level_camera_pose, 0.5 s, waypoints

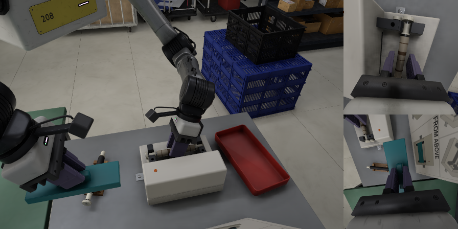R -178 356 241, 41 91 9, 21 0 -98, 13. L 4 526 438, -32 90 -31, -20 25 95, 31. Base. Camera 583, -1 67 74, 100 1 0
R456589310541591509521500402013 L501631359468590469480525595031 B500500500

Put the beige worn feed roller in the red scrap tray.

R456589310541591509521500402000 L501631359468590469480525595000
